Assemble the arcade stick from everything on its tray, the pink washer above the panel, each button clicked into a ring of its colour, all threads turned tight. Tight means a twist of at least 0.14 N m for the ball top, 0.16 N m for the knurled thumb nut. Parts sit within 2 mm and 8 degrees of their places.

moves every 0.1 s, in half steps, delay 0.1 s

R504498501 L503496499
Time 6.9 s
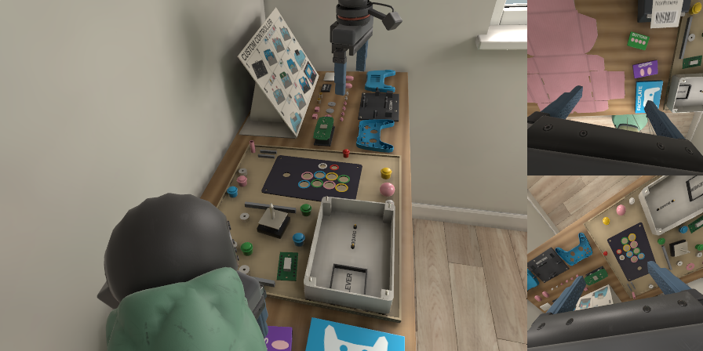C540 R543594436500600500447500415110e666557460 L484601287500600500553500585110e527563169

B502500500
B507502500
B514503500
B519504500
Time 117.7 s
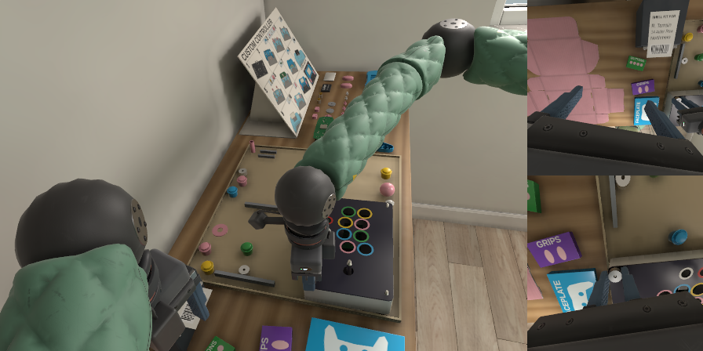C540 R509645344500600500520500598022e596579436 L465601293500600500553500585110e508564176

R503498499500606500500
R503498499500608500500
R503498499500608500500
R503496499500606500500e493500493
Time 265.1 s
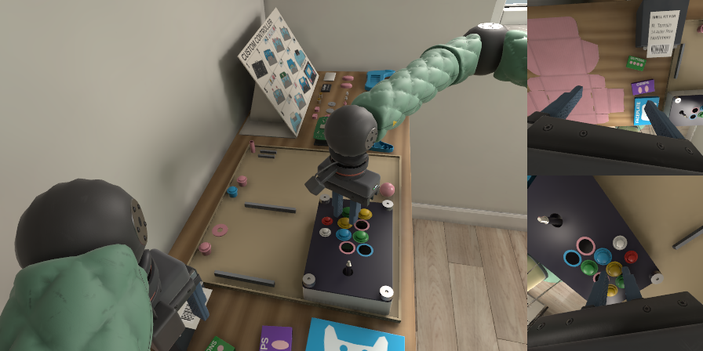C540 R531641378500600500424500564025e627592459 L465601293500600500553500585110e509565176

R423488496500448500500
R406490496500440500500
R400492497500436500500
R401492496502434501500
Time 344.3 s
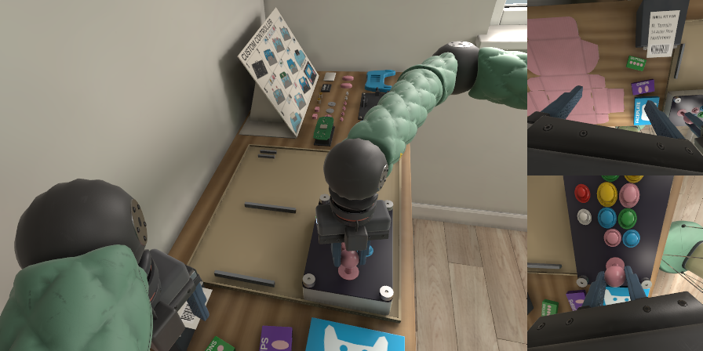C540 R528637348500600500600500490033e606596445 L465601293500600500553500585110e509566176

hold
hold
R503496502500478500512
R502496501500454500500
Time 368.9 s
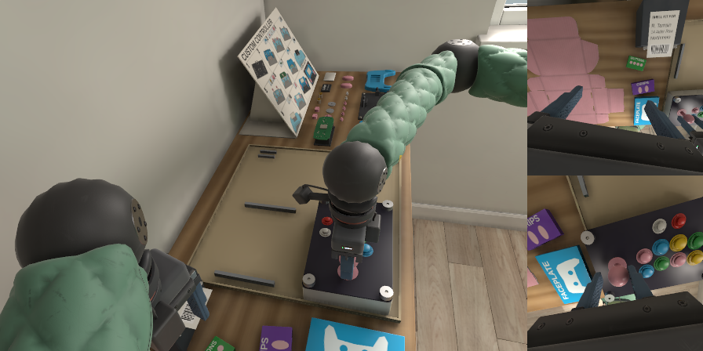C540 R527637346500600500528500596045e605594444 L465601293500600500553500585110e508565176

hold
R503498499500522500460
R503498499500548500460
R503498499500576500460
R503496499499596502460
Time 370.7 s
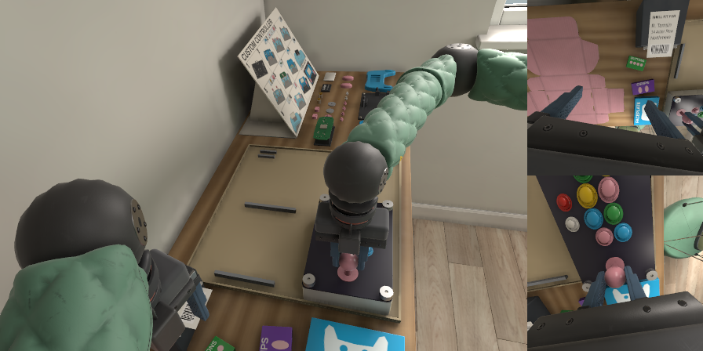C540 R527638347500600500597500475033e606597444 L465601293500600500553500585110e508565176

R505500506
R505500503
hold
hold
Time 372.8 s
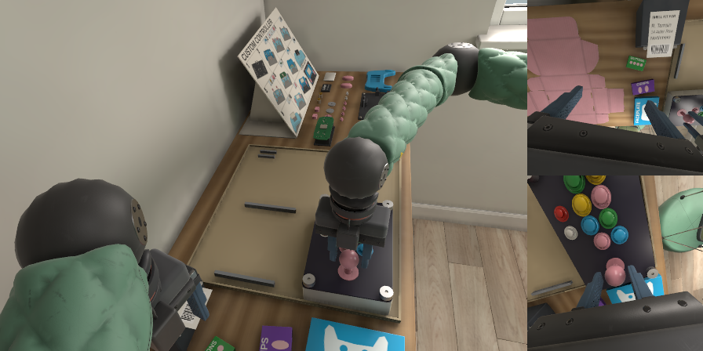C540 R528636348500600500594500465045e606596445 L465601293500600500553500585110e508565176

R514436500500500500535
R533430498e504458505
R546428497e515428513 Le494498508
R552432499e522424517
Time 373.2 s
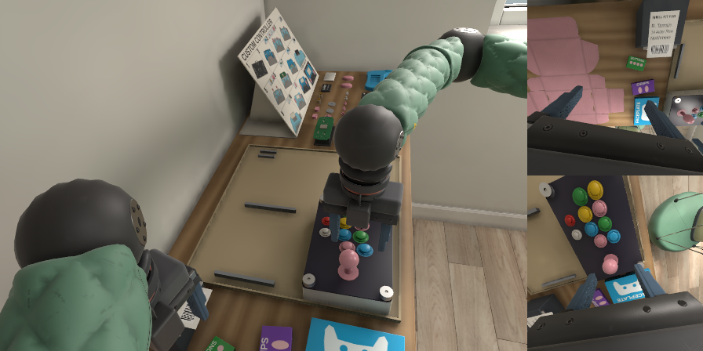C540 R532622348500600500594500465077e607588446 L465601293500600500553500585110e508565176

R556434499e528416516
R556436497e525430512
R546436497e520440506
R524446500e514440500
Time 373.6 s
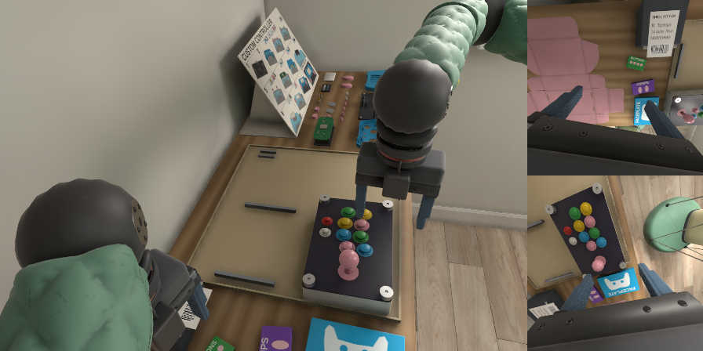C540 R544608347500600500594501465080e613570450 L465601293500600500553500585110e508565176

R509458501e509448497
R503472499e502474497
R503486499
R502492501
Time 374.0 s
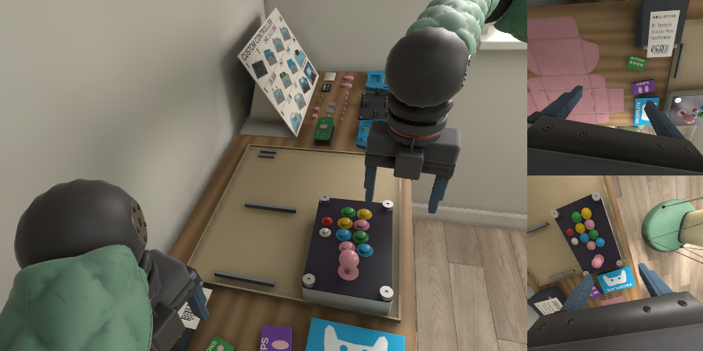C540 R545600347500600500594500465080e616558450 L465601293500600500553500585110e508565176

hold
hold
hold
hold
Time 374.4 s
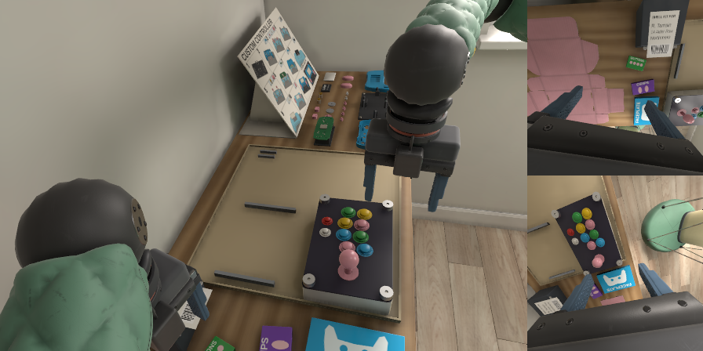C540 R545600347500600500594500465080e617558450 L465601293500600500553500585110e508565176

hold
hold
hold
hold
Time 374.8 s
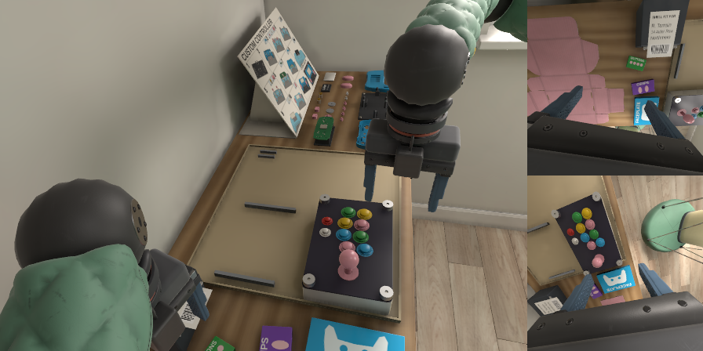C540 R545600347500600500594500465080e616558450 L465601293500600500553500585110e508565176

done
